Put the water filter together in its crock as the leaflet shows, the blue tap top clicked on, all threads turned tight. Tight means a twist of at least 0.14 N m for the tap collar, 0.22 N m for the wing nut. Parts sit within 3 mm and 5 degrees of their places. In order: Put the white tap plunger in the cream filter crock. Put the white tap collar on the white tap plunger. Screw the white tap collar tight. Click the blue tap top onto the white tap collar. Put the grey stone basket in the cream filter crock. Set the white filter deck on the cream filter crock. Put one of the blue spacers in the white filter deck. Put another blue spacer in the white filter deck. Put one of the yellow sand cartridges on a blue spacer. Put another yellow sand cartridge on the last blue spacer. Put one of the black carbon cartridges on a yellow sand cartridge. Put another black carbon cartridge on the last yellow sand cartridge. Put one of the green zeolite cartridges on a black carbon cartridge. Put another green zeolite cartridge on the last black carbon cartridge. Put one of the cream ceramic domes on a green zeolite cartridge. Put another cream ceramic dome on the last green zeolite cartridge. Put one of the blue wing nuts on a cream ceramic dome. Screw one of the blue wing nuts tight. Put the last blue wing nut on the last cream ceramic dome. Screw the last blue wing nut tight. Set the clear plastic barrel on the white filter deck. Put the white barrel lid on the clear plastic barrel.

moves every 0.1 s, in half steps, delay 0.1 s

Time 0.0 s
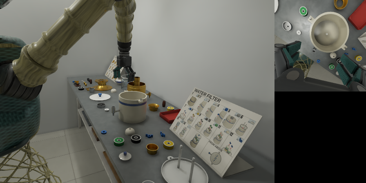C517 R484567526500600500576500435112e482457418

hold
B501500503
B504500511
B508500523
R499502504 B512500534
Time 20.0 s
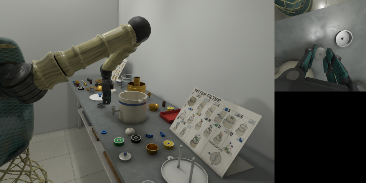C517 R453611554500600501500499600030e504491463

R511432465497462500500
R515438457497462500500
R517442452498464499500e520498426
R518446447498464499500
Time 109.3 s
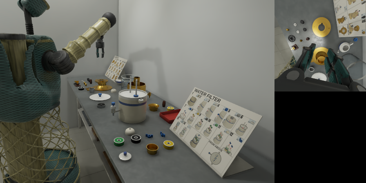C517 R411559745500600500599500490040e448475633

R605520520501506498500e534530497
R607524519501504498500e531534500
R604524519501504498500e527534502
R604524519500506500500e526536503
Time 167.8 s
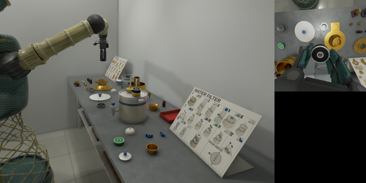C517 R427553666500600500490500599052e437485547

B500500494
B502500483
B504500470
R504500495 B506500460
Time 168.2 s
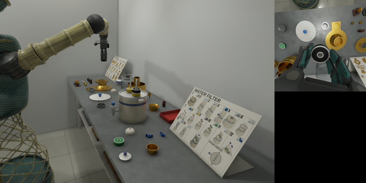C517 R435553659500600500495500600052e438485539

B507500450
R501498498 B508500442
B509499435
R501498498 B510499428
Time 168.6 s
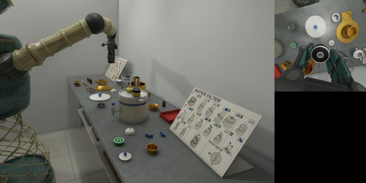C517 R455553636500600500510500600052e441485513

B510499425
B510499425
R497498500 B510499424
B509499428
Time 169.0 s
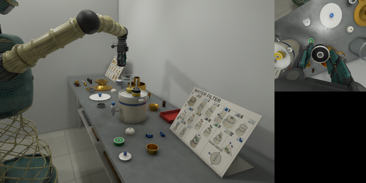C517 R479553595500600500532500595052e437485478

B509499432
B508499440
B506499448
R498500506 B504499458
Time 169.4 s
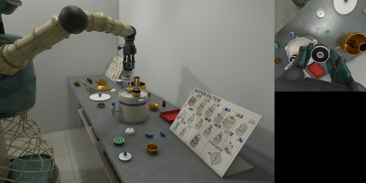C517 R492553557500600500550500587052e429485452

B503499468
B502499481
R499500504
hold
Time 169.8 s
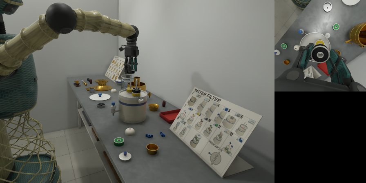C517 R494553542500600500556500583052e425485445

R499498504
hold
hold
hold
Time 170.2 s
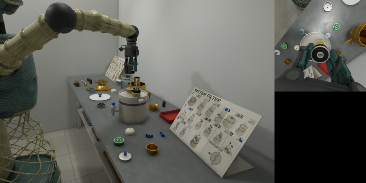C517 R494553542500600500556500583052e425485445

hold
R499508502 B500500500
R500516503
R502520501
